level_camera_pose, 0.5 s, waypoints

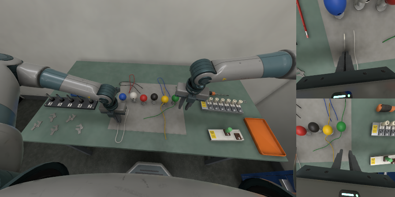R 190 508 323, 2 99 10, 97 0 -24, 24. L -182 635 305, 0 100 0, 100 0 -9, 3. Base. Camera 647, 0 80 60, 100 0 0
R547627331502599510597500476024 L455659326500600500600500491003 B500500500

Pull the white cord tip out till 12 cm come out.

R543628335502600508598500478024 L457654327500600507600501493000
